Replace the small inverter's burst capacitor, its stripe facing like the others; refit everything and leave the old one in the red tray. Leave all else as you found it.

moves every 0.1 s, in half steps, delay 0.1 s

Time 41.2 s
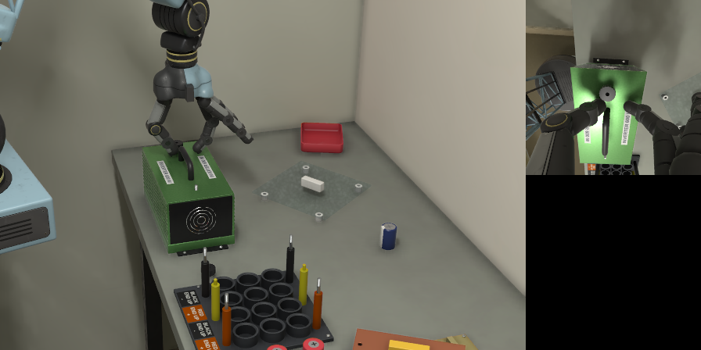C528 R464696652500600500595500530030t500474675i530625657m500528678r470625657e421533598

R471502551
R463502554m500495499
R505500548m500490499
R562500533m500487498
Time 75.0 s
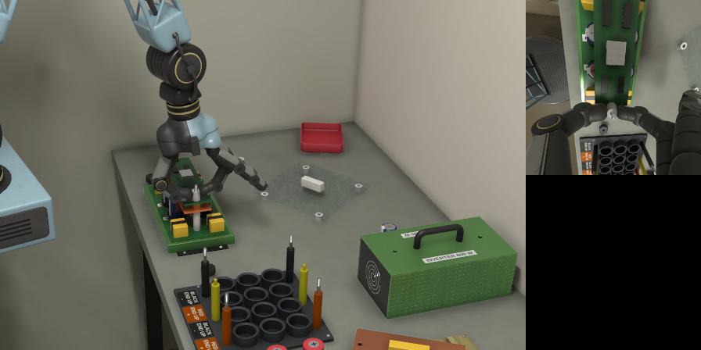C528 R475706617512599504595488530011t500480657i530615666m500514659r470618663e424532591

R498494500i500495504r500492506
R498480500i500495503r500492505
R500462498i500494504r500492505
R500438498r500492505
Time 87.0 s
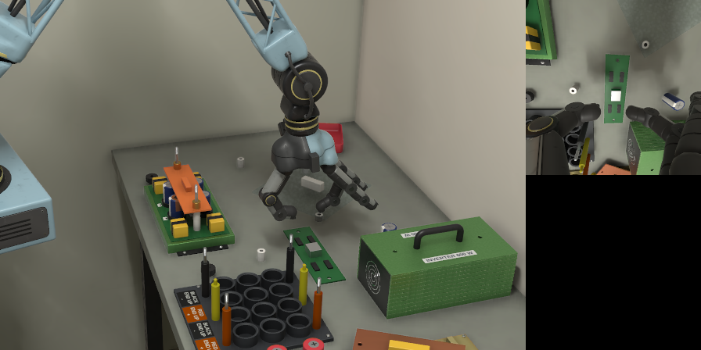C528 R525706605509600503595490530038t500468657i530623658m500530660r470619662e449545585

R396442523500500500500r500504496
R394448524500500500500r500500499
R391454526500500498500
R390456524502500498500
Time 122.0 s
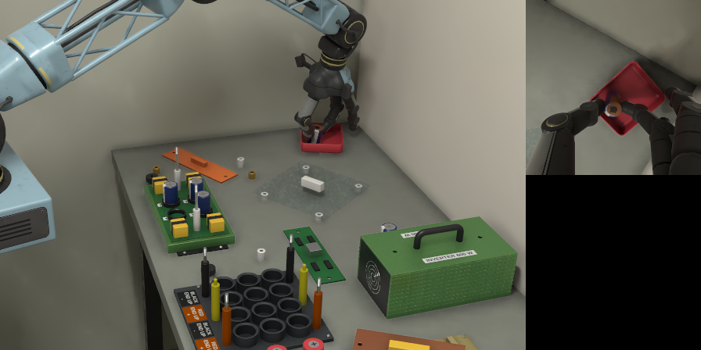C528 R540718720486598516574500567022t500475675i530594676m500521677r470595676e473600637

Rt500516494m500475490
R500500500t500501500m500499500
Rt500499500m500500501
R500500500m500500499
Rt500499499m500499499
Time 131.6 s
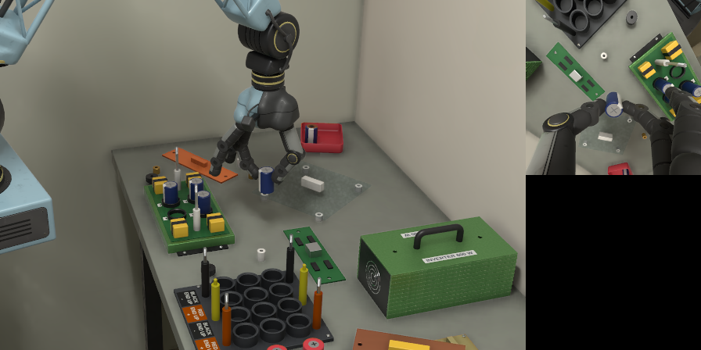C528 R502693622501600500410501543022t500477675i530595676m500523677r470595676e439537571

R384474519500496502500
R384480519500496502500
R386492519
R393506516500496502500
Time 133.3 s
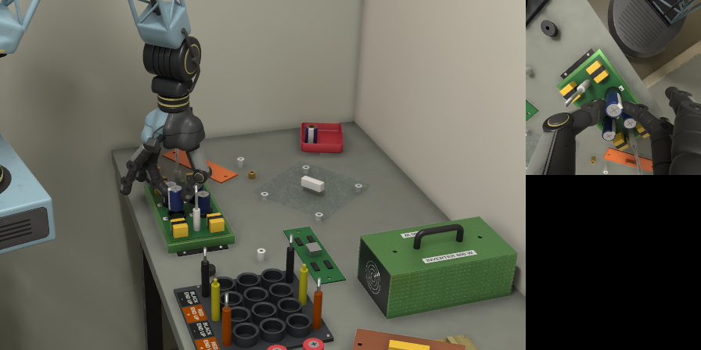C528 R464709628500600500408500539022t500477675i530595676m500523677r470595676e436537583

R502514498
R502512498
R500512500500500502500
R500514500
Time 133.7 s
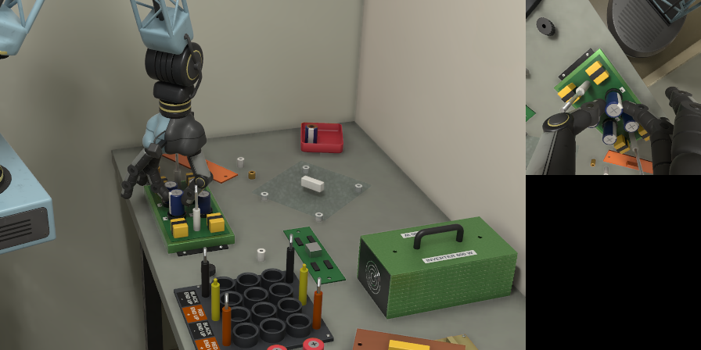C528 R464712628499600501408498539022t500477675i530595676m500523677r470595676e439538583

R500516500
R500518500
R500520500
R500522500
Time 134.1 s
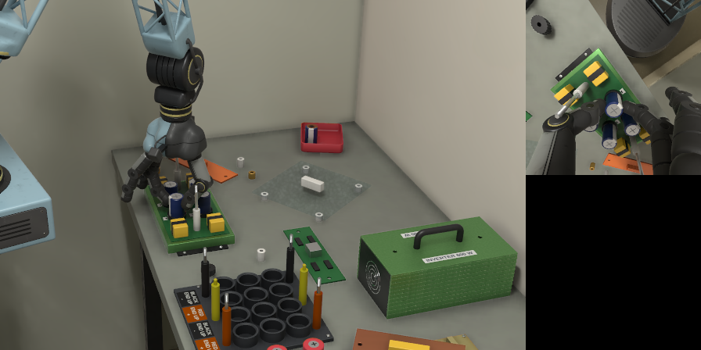C528 R464714628498600501408498539022t500477675i530595676m500523677r470595676e441539584

R500520500
hold
R498514500
R498508500
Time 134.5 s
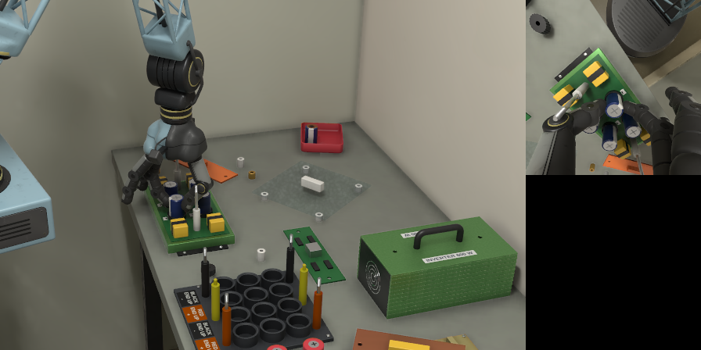C528 R464714628498600501408498539022t500478674i530595676m500523677r470595676e442540585

R498502500
R500498500
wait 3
Rt500516494m500474490
Rt500501500m500499500
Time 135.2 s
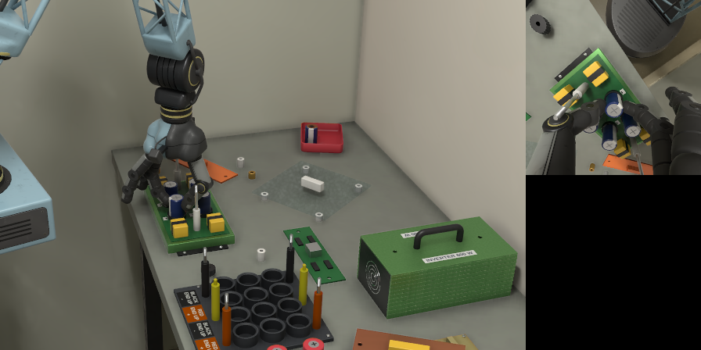C528 R464714628498600501408498539025t500476675i530595676m500524678r470595676e441540585

Rt500499500m500500501
R500500500m500500499
Rt500500499m500500499
Rt500499499m500500499
R500498500t500495500i500502499m500504500r500502499
R500496500t500493500i500515492m500506500r500515492
R500490500t500493501i500520489r500517491
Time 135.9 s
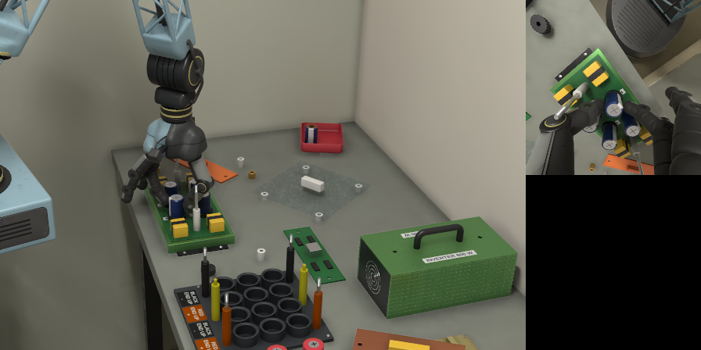C528 R464714628498600501408498539034t500471675i530599674m500528678r470599675e441539584

R500486500t500496501i500520488m500503500r500516490
R500478500i500515489r500514490
R500476498i500510492r500512490
R498482500r500510492
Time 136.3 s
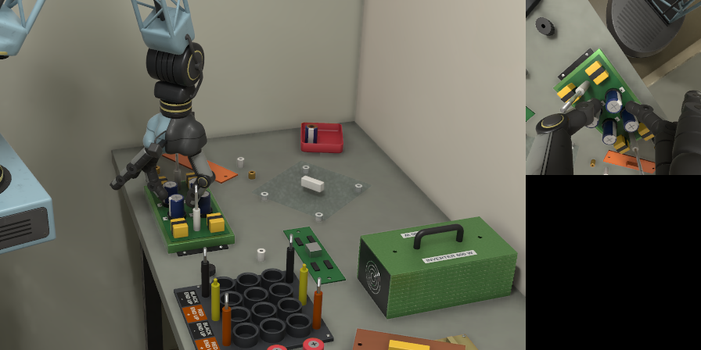C528 R464710628498600501408498539041t500467676i530620661m500531678r470619662e438537582

Ri500505496
hold
R500500500r500501499
Ri500502498
Rt500497501m500503501
Rt500482506m500517505
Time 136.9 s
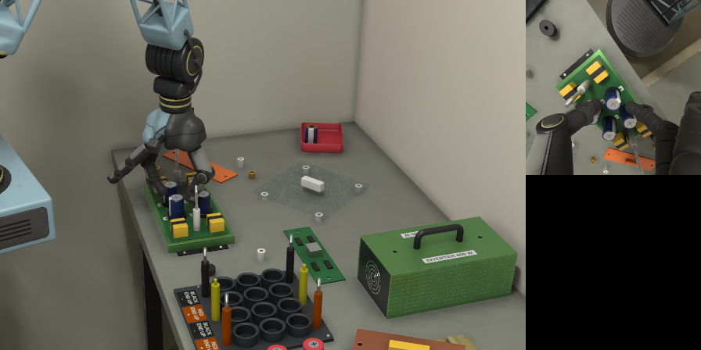C528 R464709628498600501408498539041t500467676i530623659m500531678r470624657e437537581

Rt500461506i500503497m500538505
Rt500448500m500550500
Rm500542495
hold
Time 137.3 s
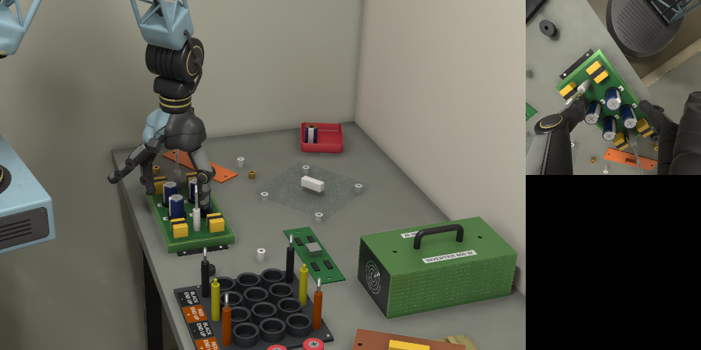C528 R464709628498600501408498539123t500427682i530622659m500574682r470624657e437537581

Rt500485495
Rm500504499
Rt500495498
R500492500t500501499i500502498m500496500
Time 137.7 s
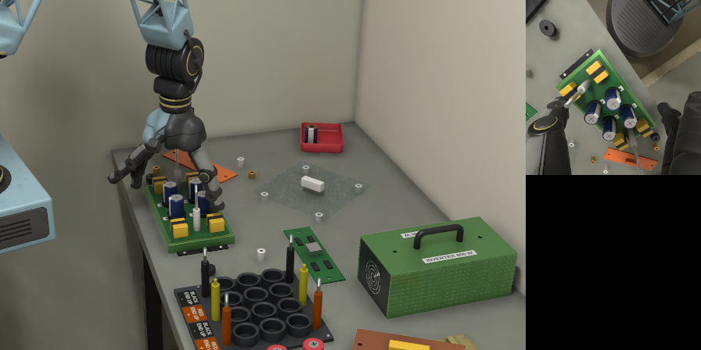C528 R464709628498600501408498539152t500409676i530622659m500590678r470624657e437537581

R502478500t500506499m500491500
R502452500t500509500m500489500
R500424498t500510500m500490500
R500402500t500510500m500490500
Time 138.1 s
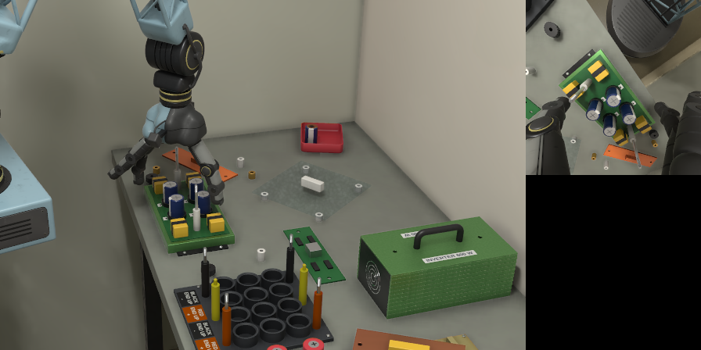C528 R464704628498600501408498539144t500414676i530621660m500582678r470624657e434535579

R500392502500502500500t500508500m500490500
R501396510500508502500t500507500m500489500
R501410522500518502500t500506499m500489500
R503432536500528502500t500507499m500489500
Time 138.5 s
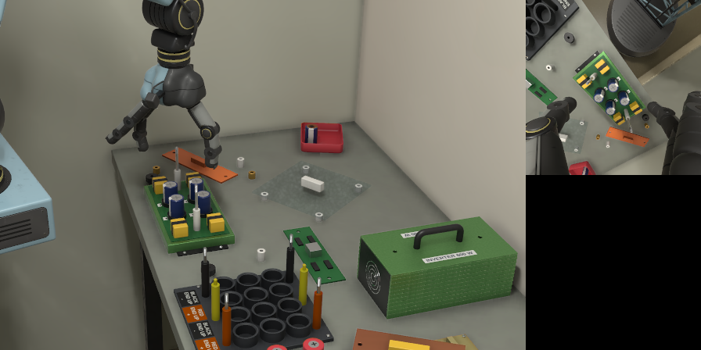C528 R464681629498600502409498542119t500425677i530621660m500567678r470625657e409526573

R506454544500534502500t500507499m500489500
R507472546500538502500t500508500m500488500
R507482546500538502500t500509500m500488500
R507490547500538502500t500509500m500488496
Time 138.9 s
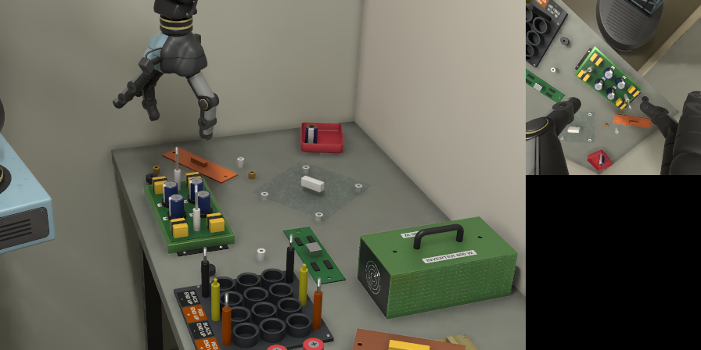C528 R465673638498600502422497562097t500433676i530621660m500554678r470625657e407526575

R505496548502538502500t500509500m500489491
R505500548502538502500t500509500m500489486
R505504546502538502500t500510500m500490486
R505506548502538502500t500510500m500490491
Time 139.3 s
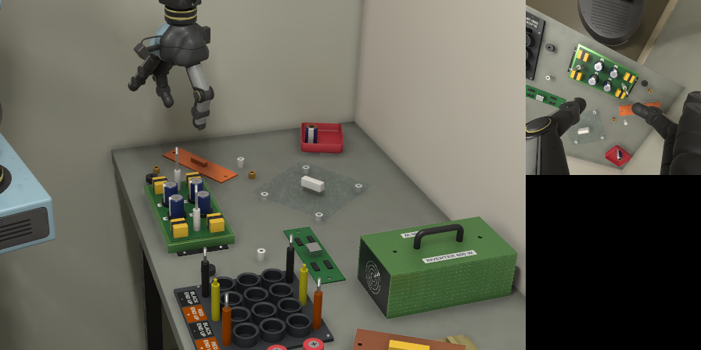C528 R466672647497600503441496581072t500443676i530621660m500538667r470625657e413527578

R505508548502538500500t500510495m500491495
R505508546502538500500t500510490m500497498
R505510546502538500500t500511485m500497499
R505512546504538499500t500510486m500498500
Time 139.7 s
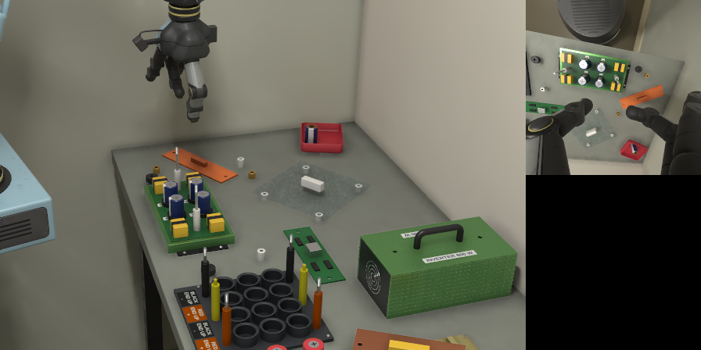C528 R467673656498600505462495592052t500454672i530621660m500529660r470625657e417529581

R505512548504538499500t500510490
R505514546502538500500t500508495
R505516546502538500500t500501502m500497499
R507518547502538500500t500502503i500500499m500486495r500495504
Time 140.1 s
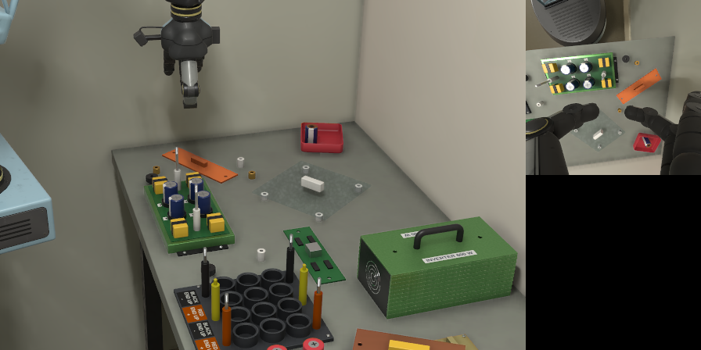C528 R469676666499600506491494599036t500468657i530621660m500527660r470625657e423532588

R505518546504538499500t500496500i500503497m500500501r500501500
R505520548504538499500t500501499m500503502r500501499
R505522546502538500500t500503498m500506502
R503526546502538498500t500504500m500503501
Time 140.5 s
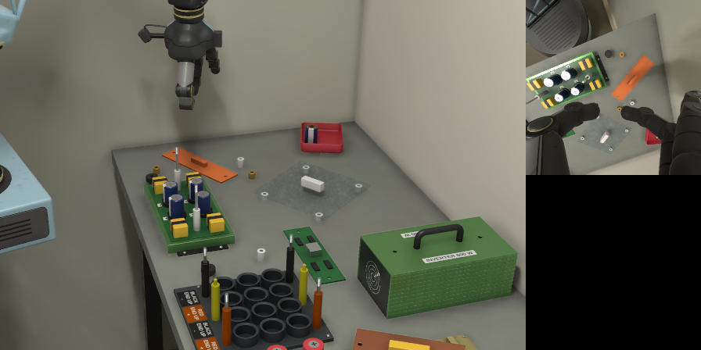C528 R470680676501600508518492598035t500467658i530620661m500525660r470624657e426535596

R505528548502538498500i500505496
R503532546504536497500t500502500m500501500
R505538546502536500500
R505548546502536498500
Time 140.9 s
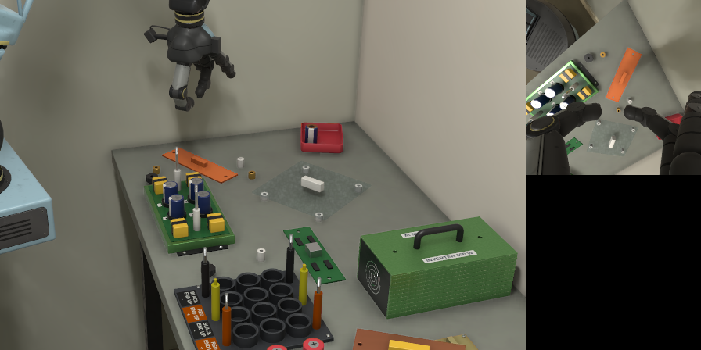C528 R471687685504600508543491590033t500470658i530624658m500527660r470625657e429539606

R505558546502538498500
R504574540504532497500
R502592530502526498500
R503600520502516498500
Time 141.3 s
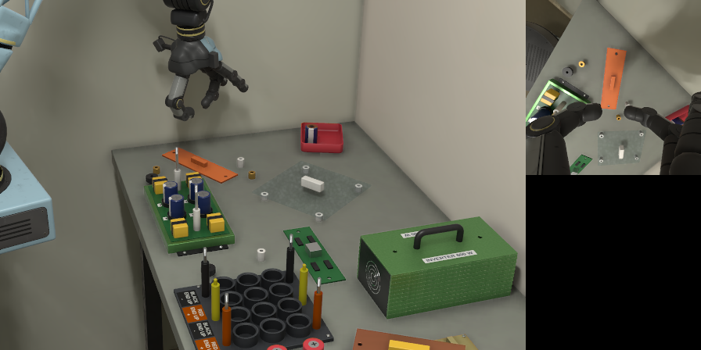C528 R471697693506600508561490578033t500470658i530625657m500527660r470625657e432544616

R501594510
R500574500
R500554498
R500532500
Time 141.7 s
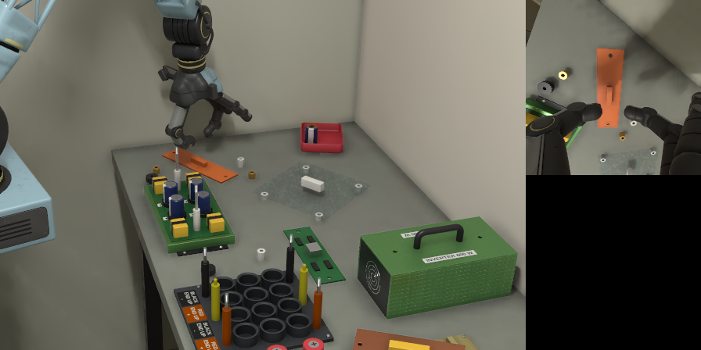C528 R472717695507599507567490574033t500470658i530625657m500527660r470625657e437554630

R500516500
hold
hold
hold
